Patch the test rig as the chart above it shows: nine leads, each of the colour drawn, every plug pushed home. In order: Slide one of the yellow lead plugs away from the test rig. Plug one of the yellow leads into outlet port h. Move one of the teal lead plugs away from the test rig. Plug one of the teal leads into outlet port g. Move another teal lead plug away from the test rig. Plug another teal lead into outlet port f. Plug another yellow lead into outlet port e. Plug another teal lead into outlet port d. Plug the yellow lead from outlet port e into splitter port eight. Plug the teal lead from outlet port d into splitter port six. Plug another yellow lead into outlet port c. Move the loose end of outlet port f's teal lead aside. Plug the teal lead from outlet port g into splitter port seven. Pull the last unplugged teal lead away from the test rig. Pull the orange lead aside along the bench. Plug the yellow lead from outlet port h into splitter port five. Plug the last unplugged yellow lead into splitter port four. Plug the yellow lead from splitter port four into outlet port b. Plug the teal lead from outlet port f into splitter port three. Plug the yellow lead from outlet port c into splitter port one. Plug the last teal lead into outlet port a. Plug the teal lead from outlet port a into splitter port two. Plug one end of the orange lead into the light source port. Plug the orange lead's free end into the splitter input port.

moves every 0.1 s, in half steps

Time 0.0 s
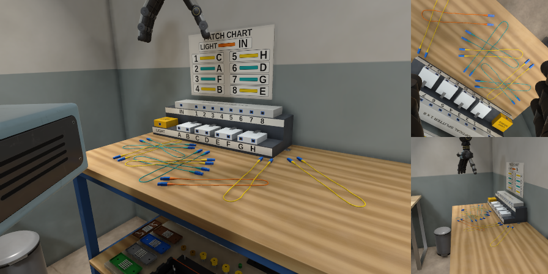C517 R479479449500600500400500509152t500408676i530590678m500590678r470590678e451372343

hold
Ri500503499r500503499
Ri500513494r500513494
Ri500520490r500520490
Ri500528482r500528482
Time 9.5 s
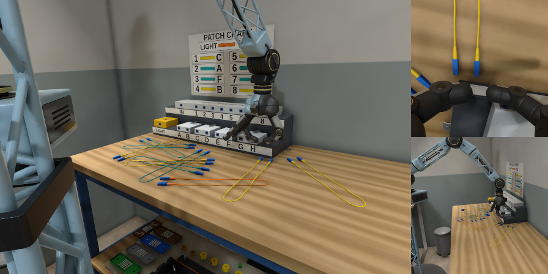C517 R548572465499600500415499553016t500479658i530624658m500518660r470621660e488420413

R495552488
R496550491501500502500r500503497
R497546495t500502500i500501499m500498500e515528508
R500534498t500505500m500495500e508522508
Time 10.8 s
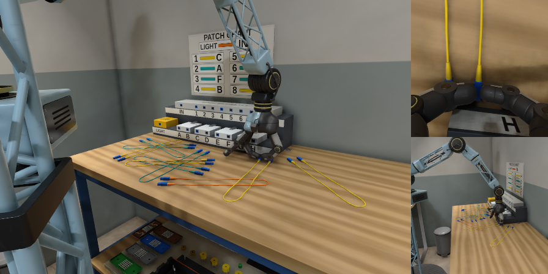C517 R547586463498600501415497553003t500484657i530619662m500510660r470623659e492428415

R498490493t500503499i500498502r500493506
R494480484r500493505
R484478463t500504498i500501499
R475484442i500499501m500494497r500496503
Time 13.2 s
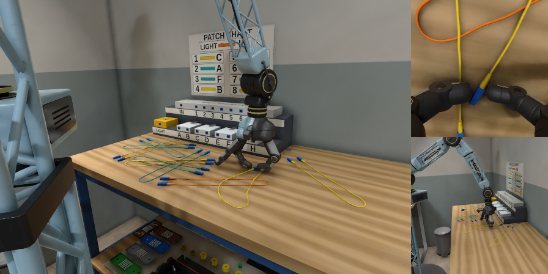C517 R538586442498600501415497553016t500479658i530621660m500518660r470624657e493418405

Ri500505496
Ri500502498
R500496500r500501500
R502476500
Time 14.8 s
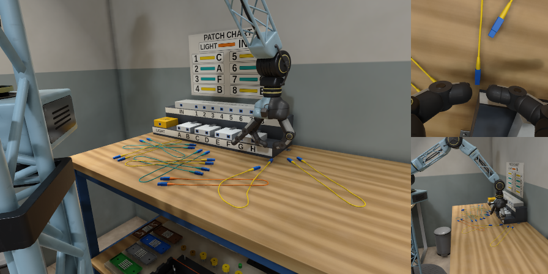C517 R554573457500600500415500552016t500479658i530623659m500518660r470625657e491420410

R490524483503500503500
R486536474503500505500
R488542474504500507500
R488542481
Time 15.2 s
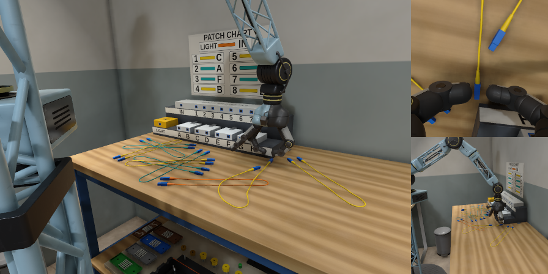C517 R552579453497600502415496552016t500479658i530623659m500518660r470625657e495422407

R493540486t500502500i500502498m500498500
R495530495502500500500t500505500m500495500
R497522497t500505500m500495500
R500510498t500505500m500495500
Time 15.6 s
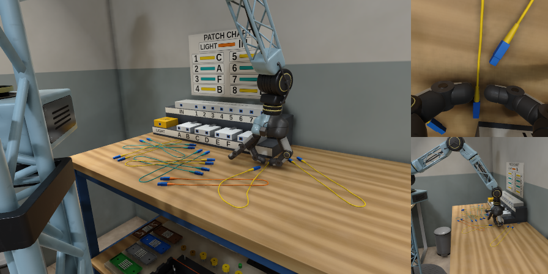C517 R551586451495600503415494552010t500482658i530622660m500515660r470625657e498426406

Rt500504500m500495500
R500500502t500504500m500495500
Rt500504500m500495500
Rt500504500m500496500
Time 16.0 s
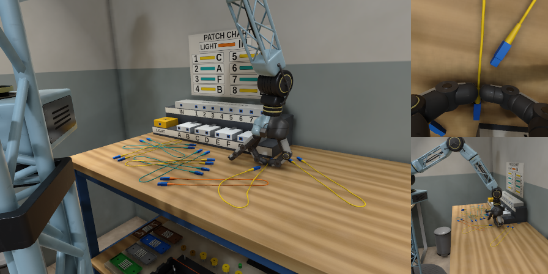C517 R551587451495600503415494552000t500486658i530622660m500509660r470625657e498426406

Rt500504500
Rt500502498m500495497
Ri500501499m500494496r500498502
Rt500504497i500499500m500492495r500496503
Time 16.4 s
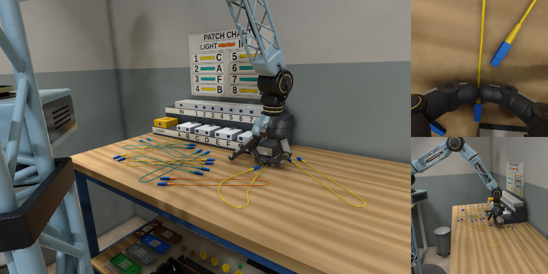C517 R551587451495600503415494552000t500488658i530622660m500508660r470625657e498426406

Ri500499501m500492496r500496504
R500496500t500505497i500499501r500496503
R498478500t500506497m500491495r500494504
R495456497m500490495r500495504
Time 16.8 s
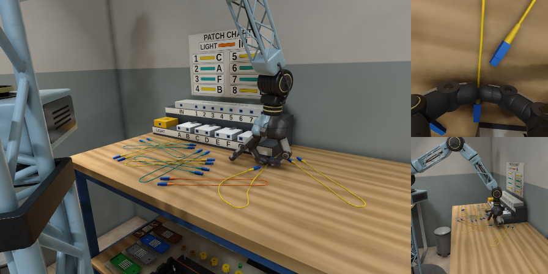C517 R551585451495600503415494552000t500488658i530619662m500508660r470618662e498425406

R474434487498502501500t500507496i500499501m500489494r500494504
R450426477495506503500
R420436480493508504500i500498501m500488493r500496503
R405456491492510506500e436444515
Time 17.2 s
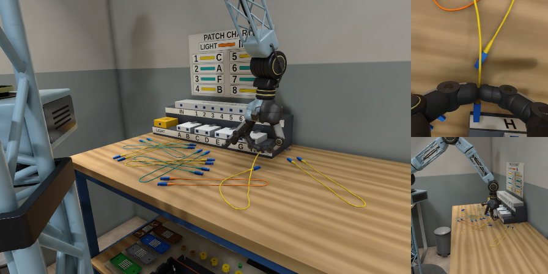C517 R542572448494600501417495555000t500488658i530617663m500508661r470613666e490412403

R413480518490512508500t500508495i500499501m500487492r500498502e444474536
R438496544490514508500t500509494i500495503m500486491r500497502
R475510568490510506500
R506516576493506504500t500510494i500497502m500484490r500498501
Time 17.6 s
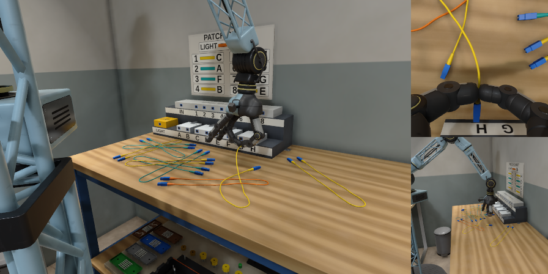C517 R529570455490599496422495562000t500488658i530612667m500508661r470610668e481411411

R521518563i500495503r500498501
R523516541500502502500t500511493i500495503m500483489r500498501
R514508518
Ri500497502m500482488r500498501
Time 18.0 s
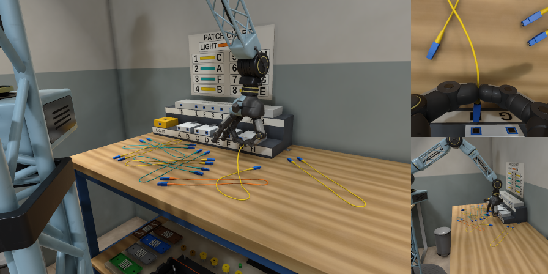C517 R533573465488599494423495564000t500488658i530608669m500508661r470607670e483419417

hold
Rt500512492i500497502m500480487r500497502
R500500500
R503500505500498500500t500513491i500497502m500479485r500497502
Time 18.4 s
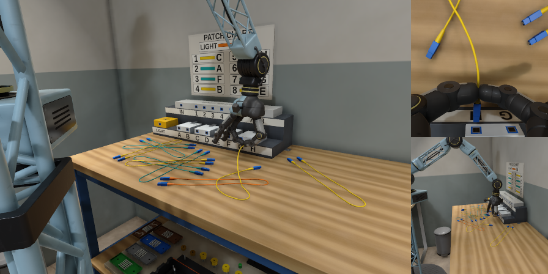C517 R533573465489599495423494564000t500488658i530605671m500507661r470605671e483419417

R506500508
R508500510t500514490i500497501m500478484r500497501
R510500511
R509498513t500515490i500497501m500477483r500498501
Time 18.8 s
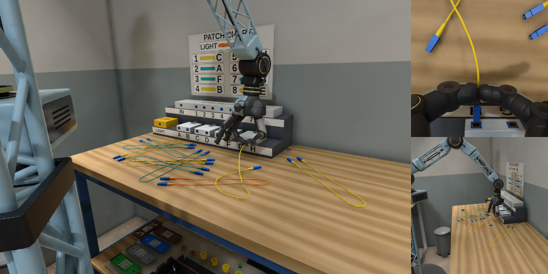C517 R535573467489599495423494563000t500488658i530601673m500507661r470601673e484420417

R509500513
R510500511t500516489i500498501m500475482r500498501
R510500511
R510500511i500497502m500474480r500497502
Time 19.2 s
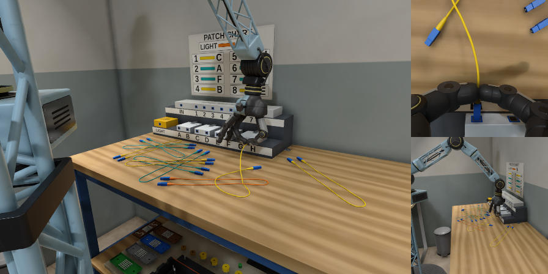C517 R536573469488599494423494563000t500488658i530600674m500508661r470599674e484422418

R511500515
R512498517502498499500t500517488i500497502m500473479r500497502
R514498518502496499500
R511498513
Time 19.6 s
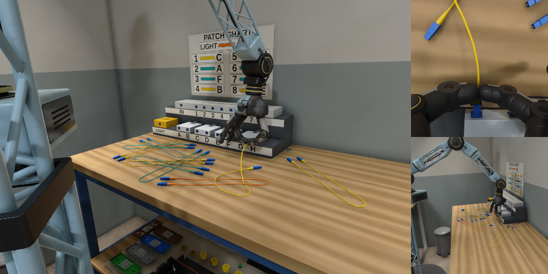C517 R537573470488599495422494562000t500488658i530597676m500508661r470597675e485423418

hold
Ri500498500r500498501
hold
Rt500514491i500499500m500478485r500499500
R506498508t500505497i500501500m500492495
R501498502t500499500i500502500m500500501r500501499
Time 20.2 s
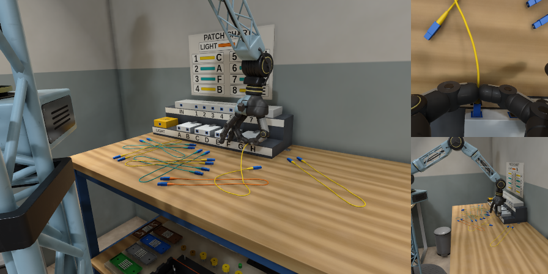C517 R537573470489599495422494562000t500488659i530595676m500507661r470595676e485423418

R500498500m500501500
R498496500m500501500r500501500
R495482497
R489466495t500498500m500502500
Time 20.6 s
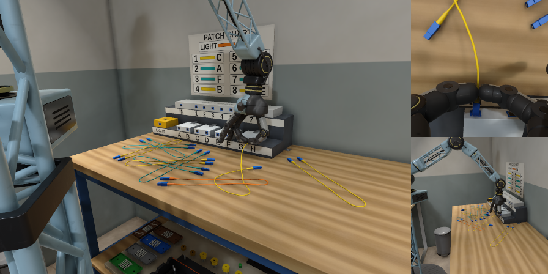C517 R537572470489599495421494562000t500486659i530596676m500509661r470596676e484422418

R475462502500498498500t500494499i500505497m500506499r500506497
R456472512501498496500t500492499i500516491m500509499r500517490
R431494530501500494500i500520488m500509499r500520487
R413512542502500492500t500497500i500516490r500516489
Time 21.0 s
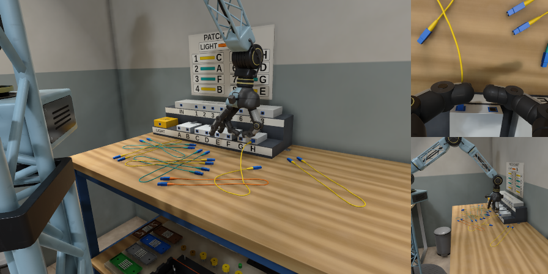C517 R529566473491600496421496561013t500480658i530610669m500516660r470609668e478415418

R401522552504500493500i500513490r500513490
R398522555504500491500i500509492m500501500
R405520551504500491500i500507494r500506495
R417518543504500493500r500504497e437498538
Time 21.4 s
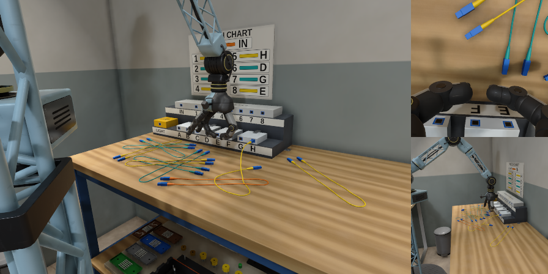C517 R509571483498600499421499561016t500479658i530623659m500519660r470622659e465413426

R441512531
R462508519501500496500
R481504510
hold
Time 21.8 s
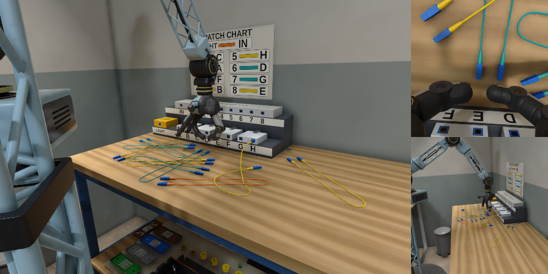C517 R499573488500600500421501561016t500479658i530624657m500519660r470625657e457413431

hold
hold
R497518497501502502500
R496536493503504503500
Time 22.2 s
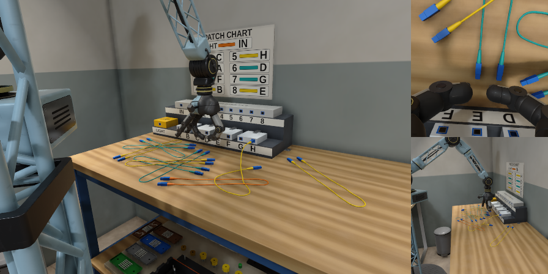C517 R499574488500600500421500562016t500479658i530624657m500519660r470625657e458414431

R496550491503504503500
R496550493503504503500t500502500m500498500
R497542495t500505500m500495500
R499530498
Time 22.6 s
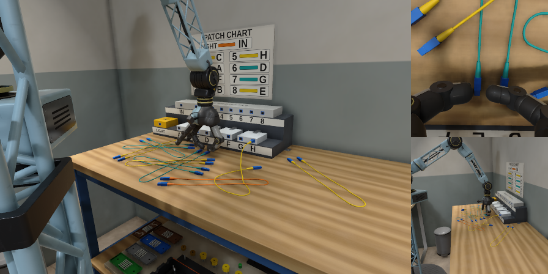C517 R499584487498600502423497564013t500481658i530624657m500517660r470625657e462420432

R500514500t500504500m500495500
R498504500t500504500m500495500
Rt500504500m500495500
Rt500504500m500495500
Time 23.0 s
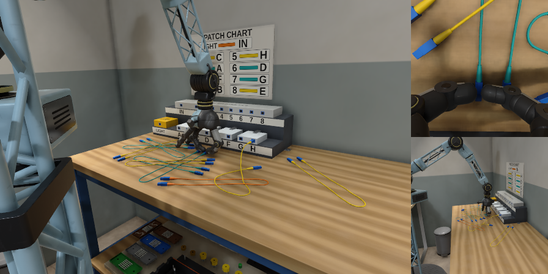C517 R498586487498600502423497564004t500485658i530624657m500512660r470625657e463421433

R500500500t500500499m500499499
Rt500501498i500497502m500496497r500497503
Rt500502497i500494505m500495496r500493506
R500498500t500503498i500493506r500493506
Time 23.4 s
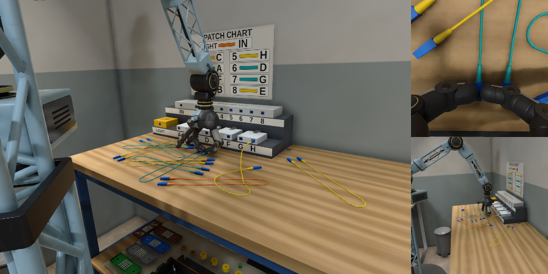C517 R498586487498600502423497564003t500485658i530622659m500511660r470622659e463421433

R494488499500496500500i500492506m500495498r500494505
R482478500500490500500t500504498i500492506m500494497r500493505
R457478500500476500500i500492506m500493497r500492506
R436486501500464500500t500505498i500492505r500492506
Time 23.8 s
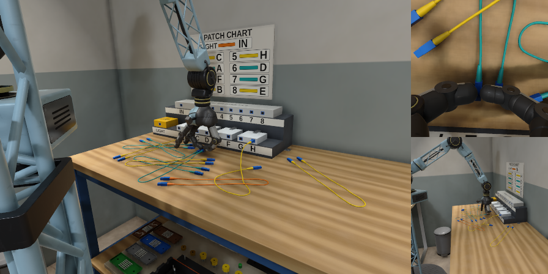C517 R495582487498600502418497557002t500485658i530613667m500511660r470613666e461417431

R422496497500458500500i500492505r500492505
R420498499500456500500i500492505m500493496
R420498497498456500500t500505497i500492505m500492496
R420498499500456502500i500492504r500495503
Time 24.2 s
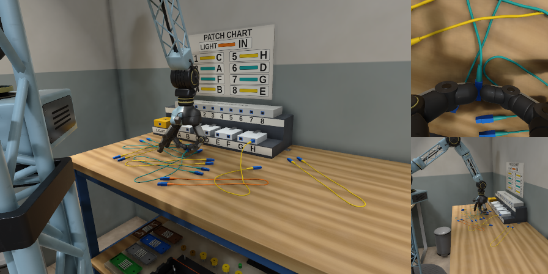C517 R479582486498600501404498530002t500485658i530603673m500511660r470605671e456414432

R419498501500456502500i500495502r500494503
R422500497500458502500e468490506
R430504499500462500500i500497501r500496502e467494510
R443510498500470500500r500496502
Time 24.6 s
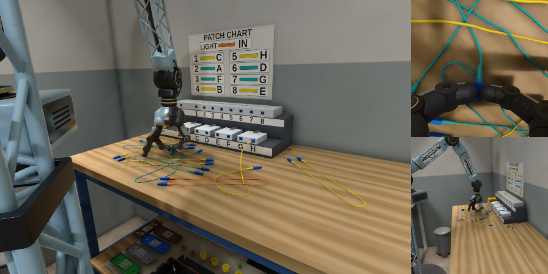C517 R463582486497600500400497500002t500485658i530597675m500511660r470599674e450412433

R465516500500482500500
R484520498500490500500t500504498m500494497r500498501
R494514499t500501499i500501500m500498499r500501499
R499510498t500499500m500501500r500502499
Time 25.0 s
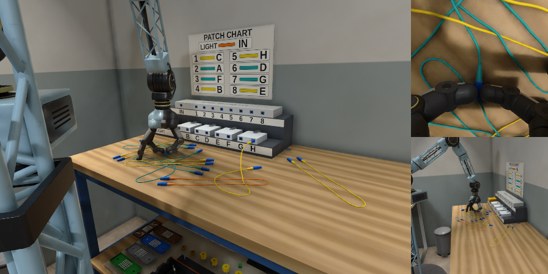C517 R458584486497600500401497490002t500485658i530596675m500511660r470597675e449413434

hold
Rt500498500m500502500
hold
Rt500496500i500499500m500504500
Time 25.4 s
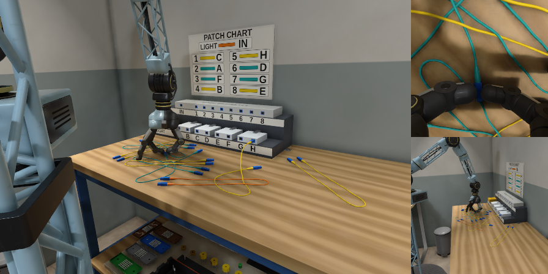C517 R458585486496600500401496490005t500484658i530597675m500512660r470599675e450414434

Rt500495500i500506497m500506500r500506496
Ri500515491r500512493
Ri500519488r500522486
Ri500523483r500520486
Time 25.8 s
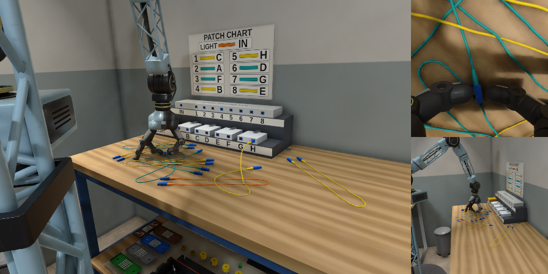C517 R458586486496600500401496490015t500479658i530609668m500518660r470611668e449414435

Ri500516488m500501500r500514489
Ri500508494r500505495
Ri500502498r500505496
hold
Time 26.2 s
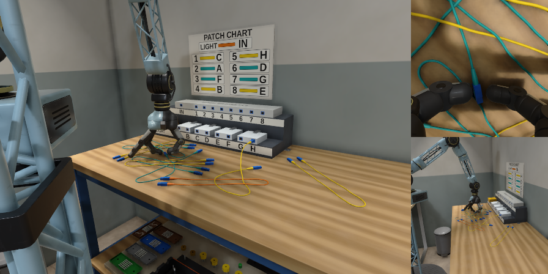C517 R458586486497600500401497490016t500479658i530624657m500518660r470621660e448414435

hold
R502478500500502500500r500501499
R510456502500506500500
R532448506500522500500
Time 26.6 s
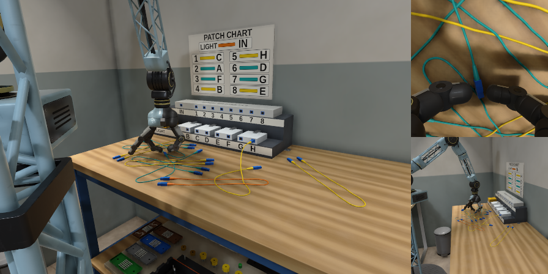C517 R459581486498600500400498492016t500479658i530624657m500519660r470625657e448411433

R558458508500540500500
R584472517499558498500
R600482519499570498500
R602490519499570498500
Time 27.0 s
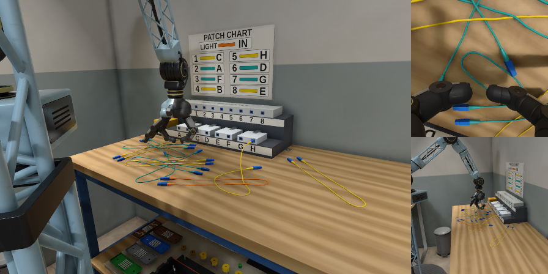C517 R474574489499600501404499529016t500479658i530624657m500519660r470625657e450409430

R595492515499564498500
R569492511499548498500
R543492509500532498500
R521496505500516498500
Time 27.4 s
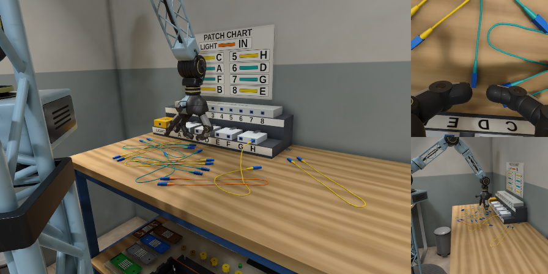C517 R489573492499600500421499562016t500479658i530624657m500519660r470625657e453412432

hold
hold
R498500500
R499502498
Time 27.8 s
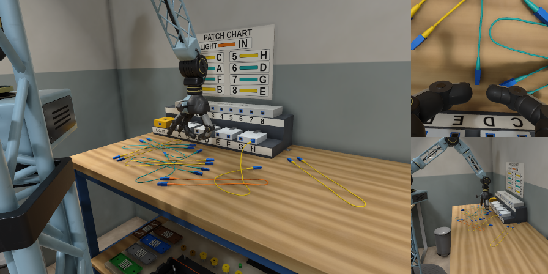C517 R490573492500600500423500563016t500479658i530624657m500519660r470625657e452412432

R494512492501500502500
R487524485503500503500e508506500
R485536478505500505500
R483542477505500505500
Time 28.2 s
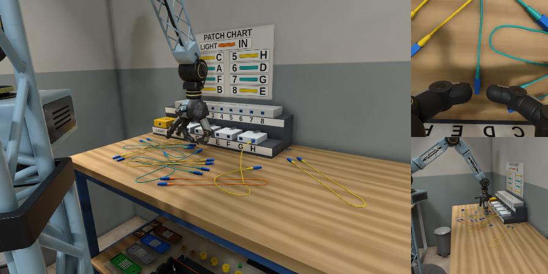C517 R488577489498600502423497563016t500479658i530624657m500519660r470625657e454414432

R488542483
R490538489501500502500t500502500m500498500
R493530494t500505500m500495500
R499522498t500505500m500495500
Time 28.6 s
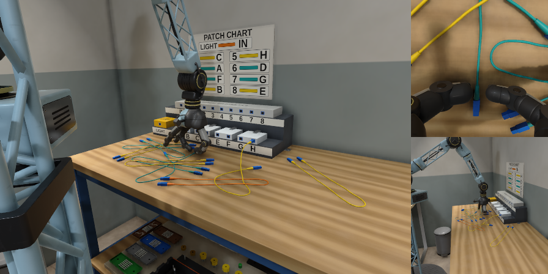C517 R486585487496600503423495564013t500480658i530624657m500517660r470625657e458417433

Rt500505500m500495500
Rt500504500m500495500
Rt500504500m500495500
Rt500504500m500495500
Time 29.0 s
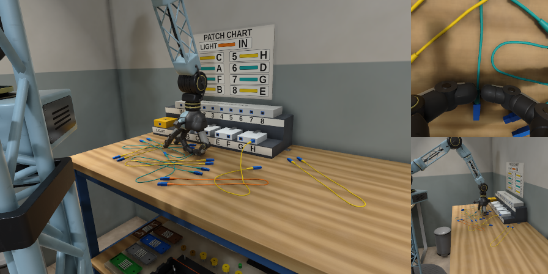C517 R486586487496600503423495563002t500485658i530624657m500511660r470625657e459418433

Rt500504500m500496500
Rt500505500
R500500500t500503497i500500501m500494496r500499501
Rt500509493i500497503m500483489r500495504
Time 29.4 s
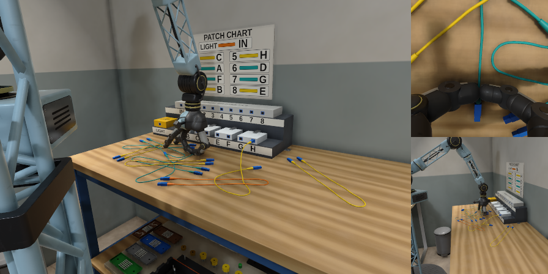C517 R486586487496600503423495563000t500489659i530625656m500509661r470625657e459418433

Rt500515489i500493506m500474481r500493506
Rt500517488i500491507m500473479r500493506
R500496500i500491507m500472479r500492506
R500478500i500495504r500492506
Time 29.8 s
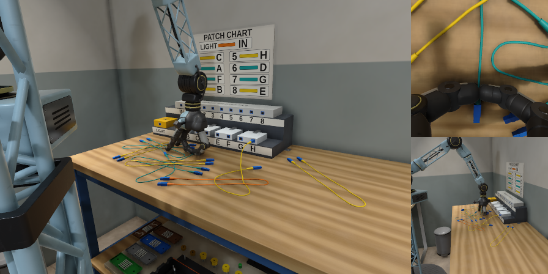C517 R486586487496600503423495563000t500488658i530612668m500508661r470617664e459418433

R505456497t500518488i500497502r500492506
R522432487500500502500r500492505
R544420474497500503500t500518487r500492505
R573436454494500507500i500498501m500471478
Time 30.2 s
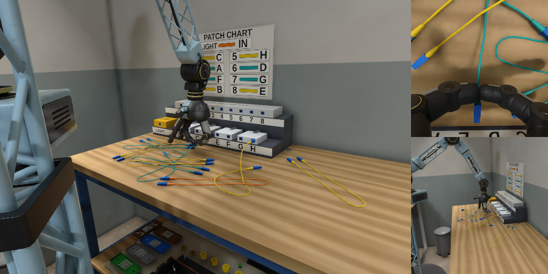C517 R490574484495600503423494563000t500489658i530608670m500508661r470606671e459410427

R593460441492500508500i500496502r500494503e549488461
R605486435490500508500e557508469
R601498443492500506500i500496502r500495502e560518476
R586508462493500504500t500518487i500495503r500495502
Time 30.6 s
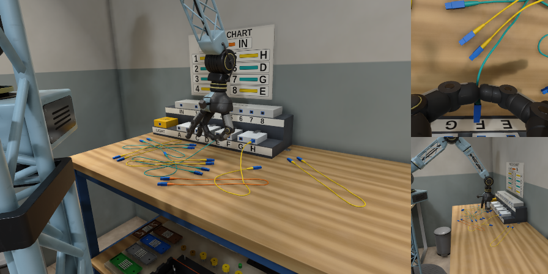C517 R507569473491600498423494563000t500489659i530604672m500508661r470601674e470410419

R571512487495500503500i500495503r500495502
R550516513
R534516521
R517508516500500500500
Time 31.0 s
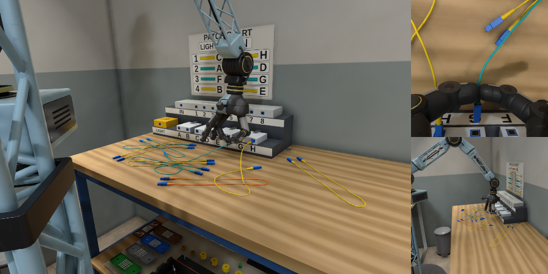C517 R521572472488599495423494564000t500489659i530599675m500508661r470596676e477417420

hold
hold
R498500500
hold
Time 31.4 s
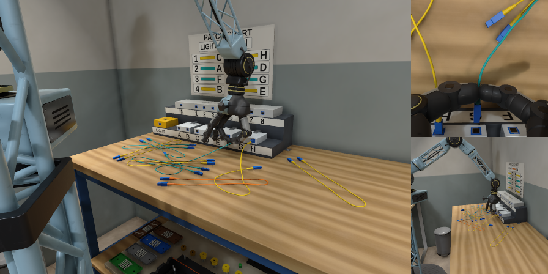C517 R522572473488599495423494564000t500489659i530599675m500508661r470596676e477417420

hold
R505500505502498500500
R510502511
R512502511
